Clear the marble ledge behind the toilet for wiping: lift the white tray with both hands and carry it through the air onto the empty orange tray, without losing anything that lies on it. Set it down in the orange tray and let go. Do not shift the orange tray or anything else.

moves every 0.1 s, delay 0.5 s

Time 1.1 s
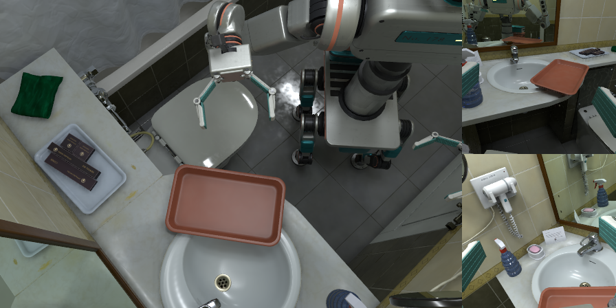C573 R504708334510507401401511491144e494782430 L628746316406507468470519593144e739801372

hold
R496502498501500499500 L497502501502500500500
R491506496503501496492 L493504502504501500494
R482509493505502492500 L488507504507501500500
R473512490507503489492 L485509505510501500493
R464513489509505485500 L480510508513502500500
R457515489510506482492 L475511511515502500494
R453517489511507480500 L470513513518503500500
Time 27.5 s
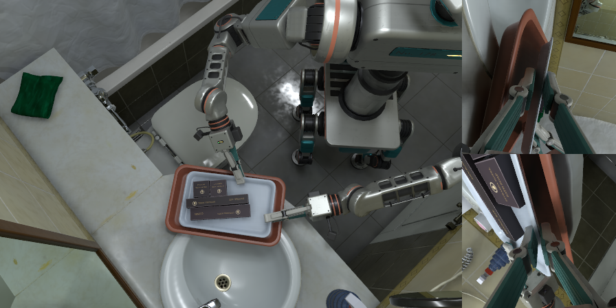C573 R507801325534559427521571567006e501790452 L530799293404523483476403501013e669758330

L500497499
L505495501
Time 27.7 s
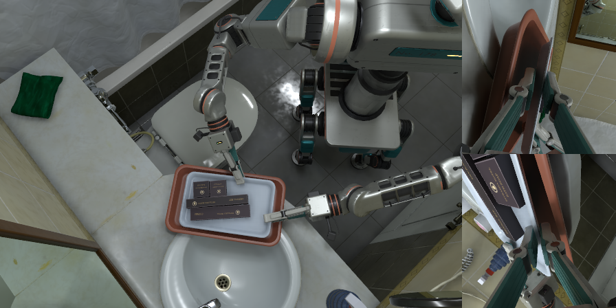C573 R507801325534558426522571567006e501790452 L530799293404525484475403501013e668757330

L511494503
L519493504
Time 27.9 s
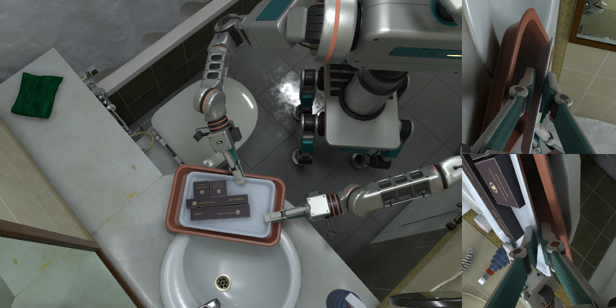C573 R507801325534558426522571567006e501790452 L530799293405525484474403501013e668757330

L524493506500500500519
R500501499502500501500 L521491512
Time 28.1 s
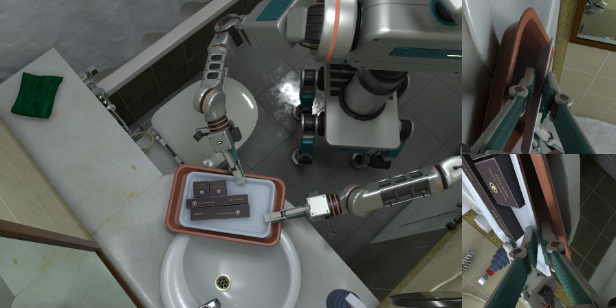C573 R507801325535558426522571567006e501790452 L530799293405526484474403501020e668756330

R501502499504500503500 L515489520500499500500e529520496
R502502498506500506500 L509486532e525535503
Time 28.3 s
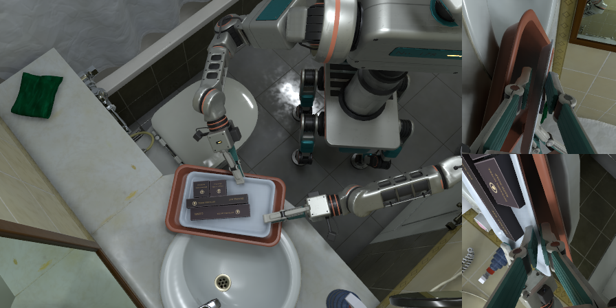C573 R507801325535558426522571567006e501790452 L530798293405526483474404501021e670756329

R502503499508499508500 L508484542500498500500e522545510
R502503499508499508500 L508482548500498499500
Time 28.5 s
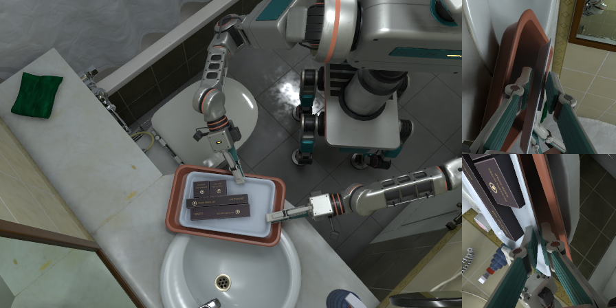C573 R507801325535558426522571567006e501790452 L533797294405526483474404501025e674757327

R502502499508498508500 L509481549500497499500
R501502500506499506500 L507483543500497500500
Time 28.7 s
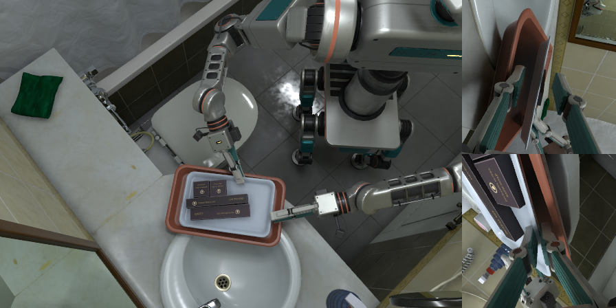C573 R507801325535559427522571567006e500789451 L537796295405526483474404500040e679759326

R501501500504499505500 L506488534e502540521
L504492521500498500500e499534520
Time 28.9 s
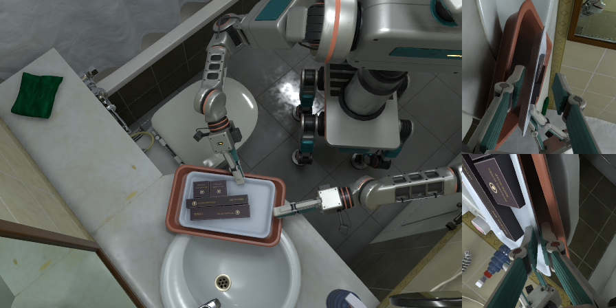C573 R507802325533562429519569570006e498787450 L538794300405526482473404500040e683765327

Le498524515
hold
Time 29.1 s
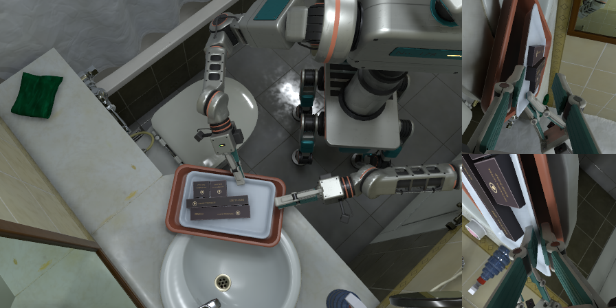C573 R508802325530567432516567573006e494784449 L539791308405527481473404500040e685772329

hold
R500499500500500500500
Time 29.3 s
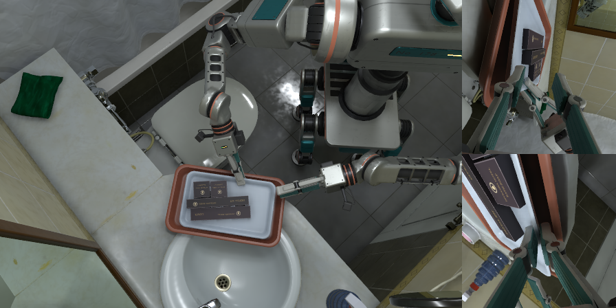C573 R508802325528571435513564575006e493781448 L540789315406527480472404499040e686777331

hold
R500500499501500500510
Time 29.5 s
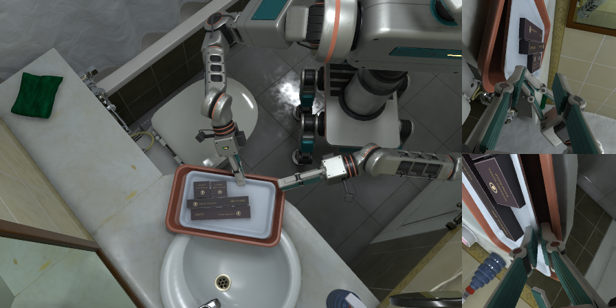C573 R508803325527572436512564576006e492781447 L541788318406527479472404499040e686782334

R500499499500500500509
R499498498
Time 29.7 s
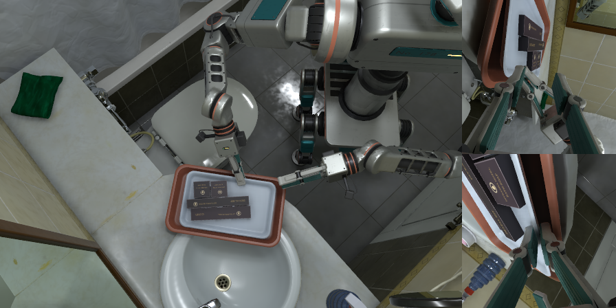C573 R508803325527572436512564576006e492781447 L541787319406527478472404499040e686783335

R499497499502498498500
R499497499505497496500
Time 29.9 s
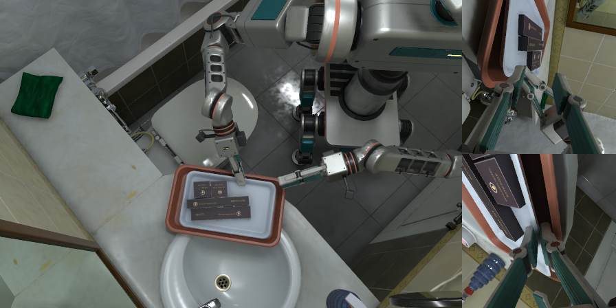C573 R508803325527572436512564576006e492780447 L541787319406527478472404499040e686783335

R499496500507496493500
R499497501507495492500
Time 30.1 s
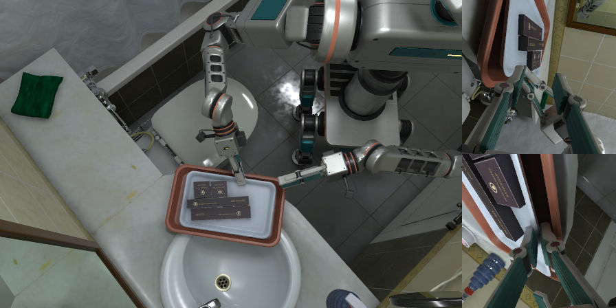C573 R508803325527572436512563577006e491780447 L541787319406527478472404499040e686783335

R498495503507494491500
R498494504506494490500
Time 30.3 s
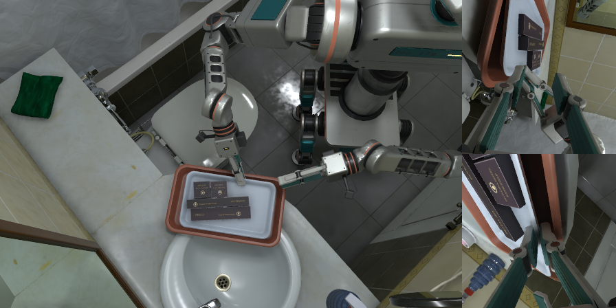C573 R508802324527572436512563577006e491780446 L541787319406527479472404499040e686783335

R498492506505495491500
R498490507504495492500
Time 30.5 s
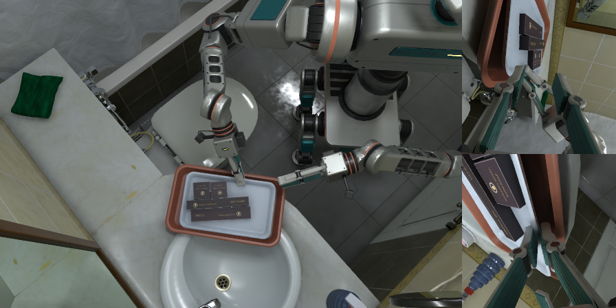C573 R508802324530573439512561579015e489778445 L541787319406527478472404499040e686783335

R498487508502496493500
R496484509501497495500
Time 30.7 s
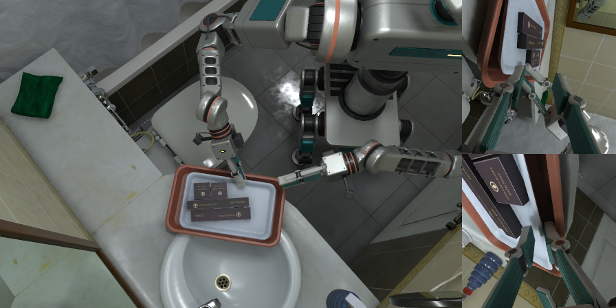C573 R508801325535574443512557581015e487776443 L541787319406527479472404499040e686783335

R492478514497498497500
R486470520493499499535
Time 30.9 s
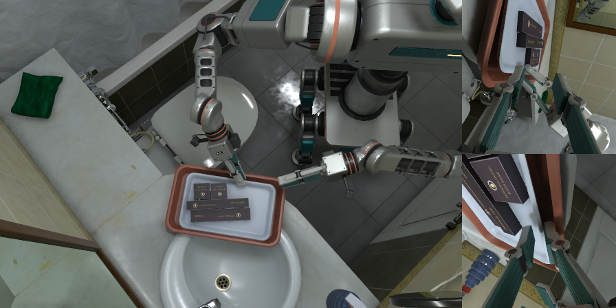C573 R507801325541574447512554584015e486774441 L541787319406527479472404499040e686783335

R479467528490499500500
R473467532488499501500
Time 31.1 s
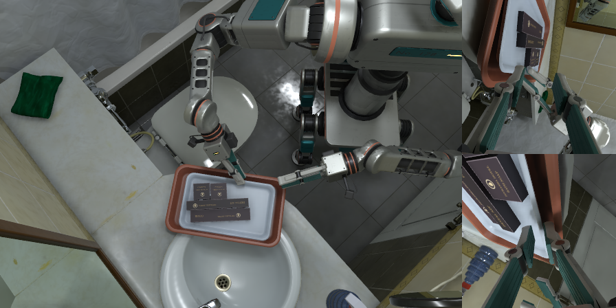C573 R507799326545573449512551585015e485773441 L541787319406527479472404499040e686783335

R474474530489500501500
R478482524491500501500
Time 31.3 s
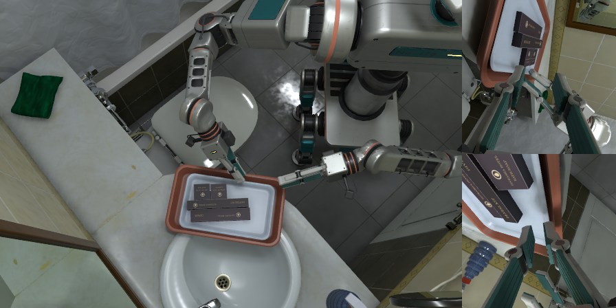C573 R506796328548572450513551585015e485773441 L541787319406527479472404499040e686783335

R486490515
hold
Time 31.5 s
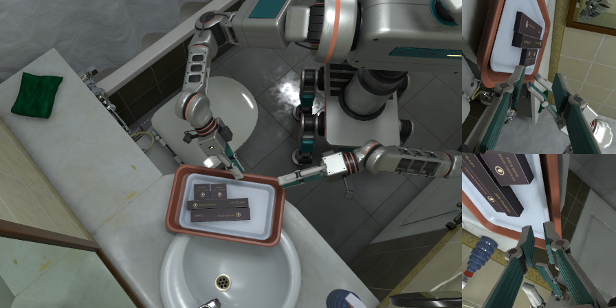C573 R504792331548570447512554583021e487774445 L541787319406527479472404499040e686783335

hold
hold
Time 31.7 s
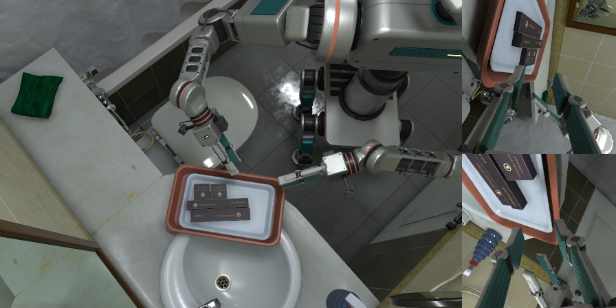C573 R500787336548567443512559580050e490776449 L541787319406527479472404499040e686783335

hold
hold
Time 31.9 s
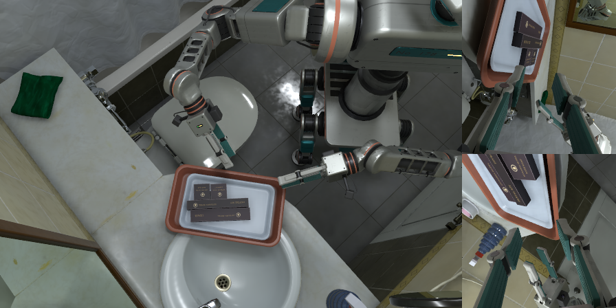C573 R497784340548564440512563576050e492777452 L541787319406527479472404499040e686783335

R500500500
hold
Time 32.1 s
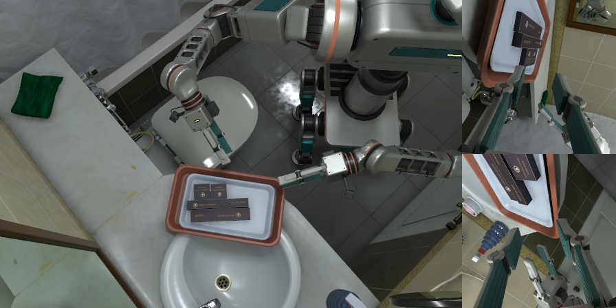C573 R496783341548563439512564576050e492777452 L541787319406527479472404499040e686783335

hold
hold
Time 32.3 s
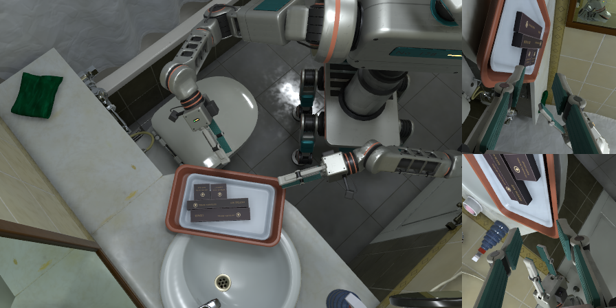C573 R495783341548563439511564576050e492777452 L541787319406527479472404499040e686783335

hold
hold
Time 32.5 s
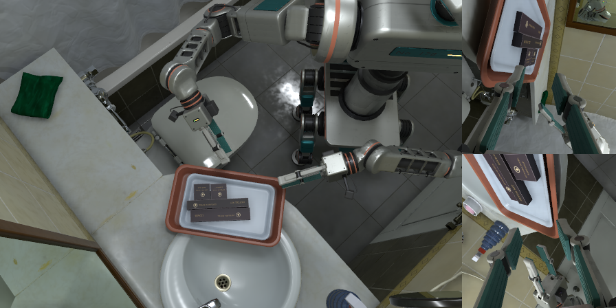C573 R495783341548563439511564576050e492777452 L541787319406527479472404499040e686783335

hold
hold
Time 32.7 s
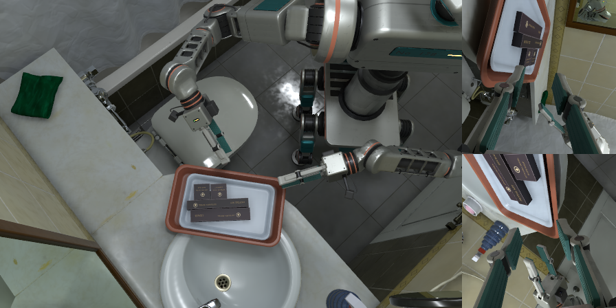C573 R495783341548563439511564576050e492777452 L541787319406527479472404499040e686783335

hold
hold
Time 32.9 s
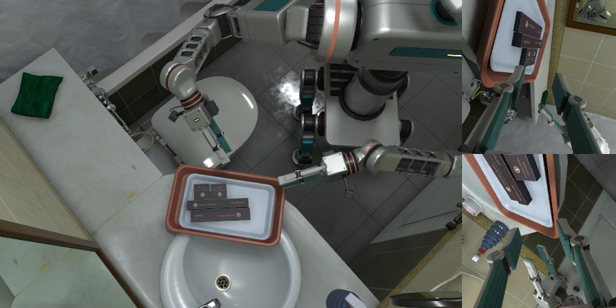C573 R495783341548563439511564576050e492777452 L541787319406527479472404499040e686783335

done
